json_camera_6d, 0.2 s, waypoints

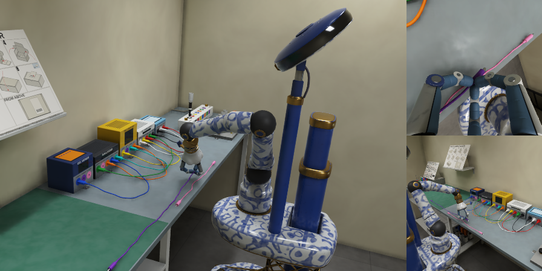R -38 163 1757, 8 72 69, 98 -18 6, 5, tips 0 -11 132, 8 5 131, -9 6 133. Base. Camera 1573, 8 -94 -33
{"arm": {"position": [-0.038, 0.163, 1.757], "rotation": [-0.167, -0.672, 0.722, 0.982, -0.176, 0.064], "gripper": 0.005, "thumb": [0.000, -0.011, 0.132], "index": [0.008, 0.005, 0.131], "middle": [-0.009, 0.006, 0.133]}, "base": [0.000, 0.000, 0.000]}

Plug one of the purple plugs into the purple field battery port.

{"arm": {"position": [-0.037, 0.162, 1.756], "rotation": [-0.167, -0.673, 0.721, 0.982, -0.177, 0.063], "gripper": 0.001, "thumb": [0.000, -0.008, 0.131], "index": [0.008, 0.005, 0.130], "middle": [-0.006, 0.003, 0.131]}, "base": [0.000, 0.000, 0.000]}
